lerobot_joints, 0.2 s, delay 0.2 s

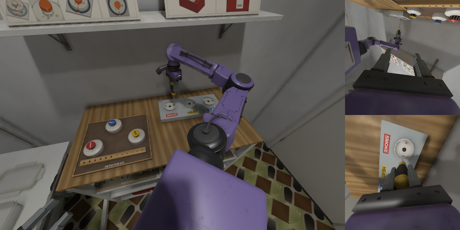R joints 75 103 113 94 -45 -121 150, 360 -609 209, 0 0 -100, 89 -45 0, 30. L joints 79 74 76 122 14 -47 -102, 396 81 194, 0 -100 -6, 100 0 -1, 60. Torso joints 803. Base. Head -62 49. Camera 86 -69 646, 30 -58 -76, -89 -46 0
{"right_j1.pos": 75.0, "right_j2.pos": 103.1, "right_j3.pos": 112.8, "right_j4.pos": 94.4, "right_j5.pos": -44.7, "right_j6.pos": -120.8, "right_j7.pos": 150.4, "right_grip.pos": 32, "left_j1.pos": 78.9, "left_j2.pos": 73.5, "left_j3.pos": 76.4, "left_j4.pos": 121.7, "left_j5.pos": 13.8, "left_j6.pos": -47.4, "left_j7.pos": -102.5, "left_grip.pos": 64, "t1.pos": 803.3, "forward.pos": 0.0, "left.pos": 0.0, "turn_left.pos": 0.0, "pan.pos": -62.5, "tilt.pos": 49.1}

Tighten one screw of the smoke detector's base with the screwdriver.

{"right_j1.pos": 79.8, "right_j2.pos": 103.1, "right_j3.pos": 109.3, "right_j4.pos": 94.6, "right_j5.pos": -44.2, "right_j6.pos": -122.9, "right_j7.pos": 103.7, "right_grip.pos": 22, "left_j1.pos": 78.8, "left_j2.pos": 73.4, "left_j3.pos": 76.4, "left_j4.pos": 121.7, "left_j5.pos": 13.8, "left_j6.pos": -47.4, "left_j7.pos": -102.6, "left_grip.pos": 64, "t1.pos": 803.9, "forward.pos": 0.0, "left.pos": 0.0, "turn_left.pos": 0.0, "pan.pos": -62.5, "tilt.pos": 49.1}
